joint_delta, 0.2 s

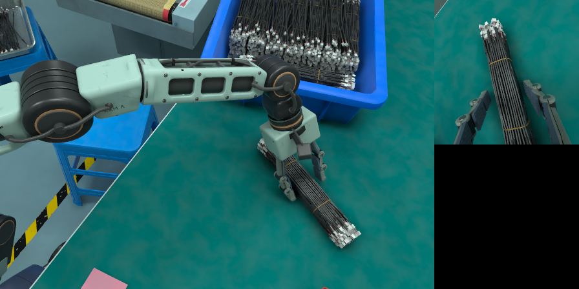R joints 49 71 -3 31 -22 62 -93, 450 -665 793, -10 -45 -89, -78 58 -21, 69. Torso joints 229. Camera 19 -583 1508, 52 15 -84, 37 -93 6

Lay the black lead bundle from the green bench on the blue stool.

R500500500500500501500464
